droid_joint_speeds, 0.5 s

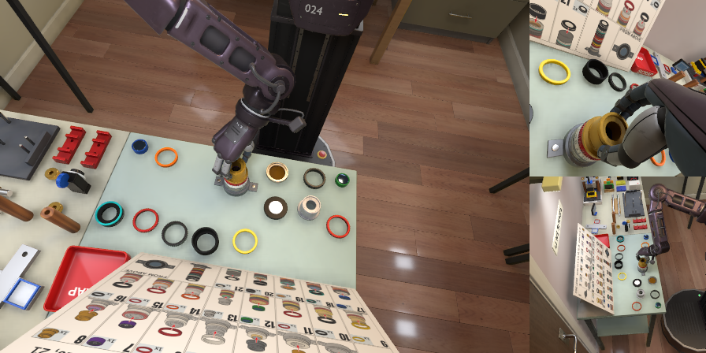R joints 109 28 -135 130 55 -81 147, 427 -134 90, 0 1 -100, 79 -61 0, 36, tips 12 15 104, 19 63 105, 6 63 105, -9 36 47, -18 35 43. Torso joints 669. Base. Camera 712 -68 621, -46 0 -89, -16 98 8

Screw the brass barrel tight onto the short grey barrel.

[0.20, -0.47, -0.26, -0.40, 0.94, 0.24, 0.65, 0.74, 0.000, 0.000, 0.000, 0.000, 0.000, 0.000, 0.000, 0.000, 0.000, 0.000, 0.000, 0.000, 0.000, 0.000, 0.000, 0.002, 0.000, 0.000, 0.000]
